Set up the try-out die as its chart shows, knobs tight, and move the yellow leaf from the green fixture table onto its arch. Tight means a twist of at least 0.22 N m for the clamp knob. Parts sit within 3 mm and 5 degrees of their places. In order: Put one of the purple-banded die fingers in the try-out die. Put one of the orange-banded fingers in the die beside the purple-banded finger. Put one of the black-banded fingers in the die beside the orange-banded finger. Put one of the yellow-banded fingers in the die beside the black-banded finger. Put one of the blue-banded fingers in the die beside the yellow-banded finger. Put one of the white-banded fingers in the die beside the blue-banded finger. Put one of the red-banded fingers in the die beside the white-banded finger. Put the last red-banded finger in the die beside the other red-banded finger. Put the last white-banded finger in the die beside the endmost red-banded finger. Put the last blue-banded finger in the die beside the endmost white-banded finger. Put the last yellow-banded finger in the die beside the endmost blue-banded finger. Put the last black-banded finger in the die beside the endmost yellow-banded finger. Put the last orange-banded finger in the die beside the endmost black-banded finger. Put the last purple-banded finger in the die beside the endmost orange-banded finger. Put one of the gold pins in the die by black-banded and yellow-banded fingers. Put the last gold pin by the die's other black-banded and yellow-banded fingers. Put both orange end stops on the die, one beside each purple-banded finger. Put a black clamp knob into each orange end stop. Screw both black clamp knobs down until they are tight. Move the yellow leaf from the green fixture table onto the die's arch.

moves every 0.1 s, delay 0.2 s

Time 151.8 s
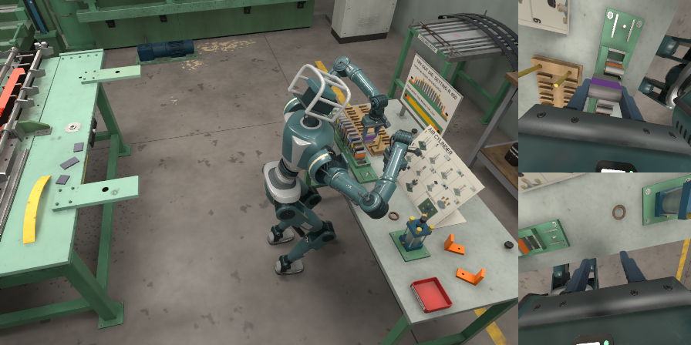C547 R639784508500600500523500403054e605760449 L635795583500600500402500478050e604734653

L494521484
L495528489
L497534494e509509492
L499536497e509510493
L500529499e508509496
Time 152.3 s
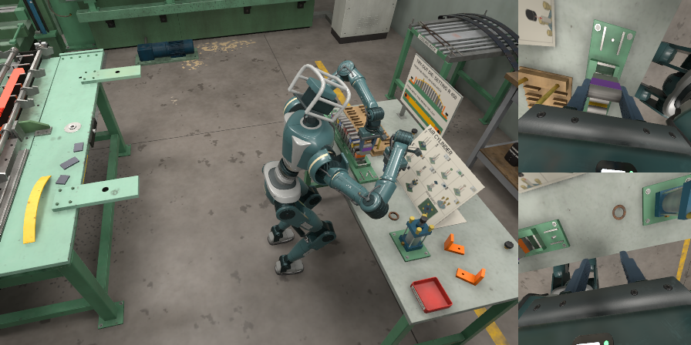C547 R639784508500600500523500403054e605761449 L631807574501600500402501478050e608736644

L500518500e505506498
L499508501e502502499
L499501500
hold
hold
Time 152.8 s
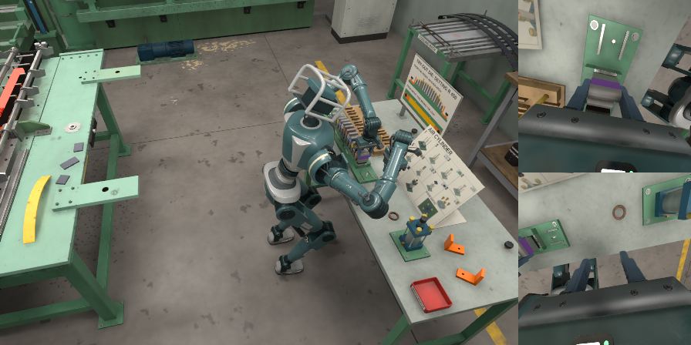C547 R639784508500600500523500403054e605761449 L631819573501600500402501478050e612740642

L499502502500501501500
L499505504
L500507504
L500508501
L500511500
L500512500
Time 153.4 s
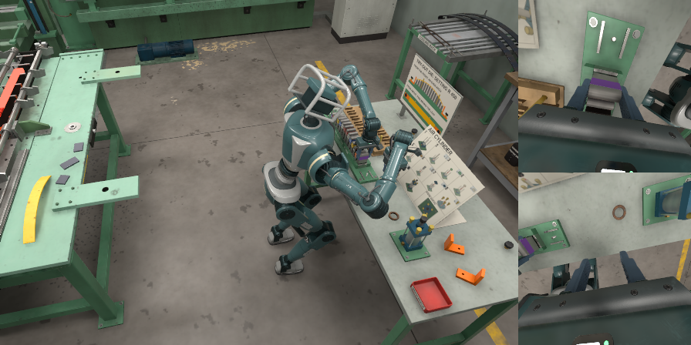C547 R639784508500600500523500403054e605761449 L631821574500600500402500479050e612741643

L500511500
L499508500
L499504500
hold
hold
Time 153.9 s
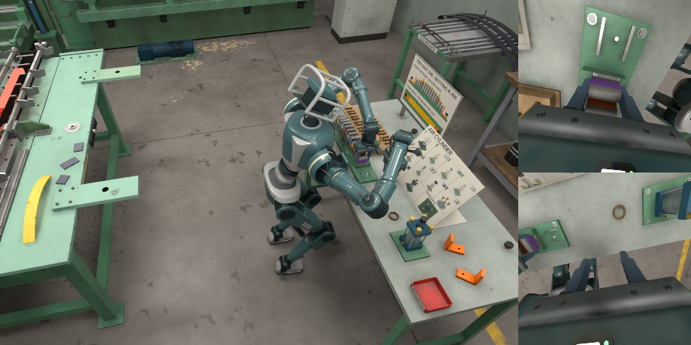C547 R639784508500600500523500403054e605760449 L631827574500600500402500479050e614743642

L500498500
hold
hold
hold
L500500500500500500511
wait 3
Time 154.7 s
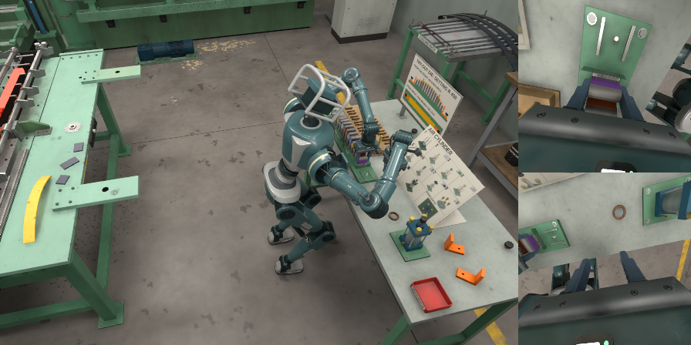C547 R638784508500600500523500403054e605760449 L631827574500600500402500479055e614743642

L500500500
L500495500
L500488500
L500476500
L500466500500500500465
L503467503
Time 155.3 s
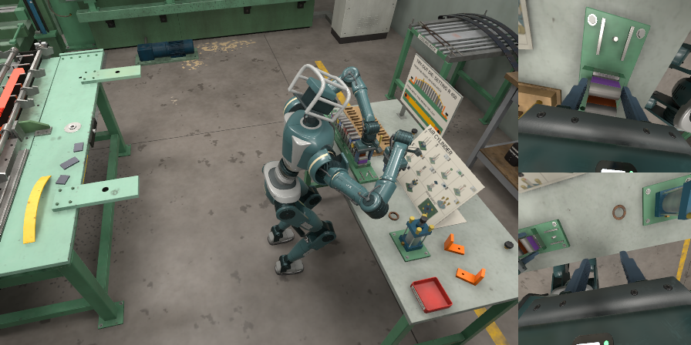C547 R639784508500600500523500403054e605760449 L631825574500600500402500479061e614742642

L508476508
L518483519
L528487529
L535491536e497506521
L538493538e498507519
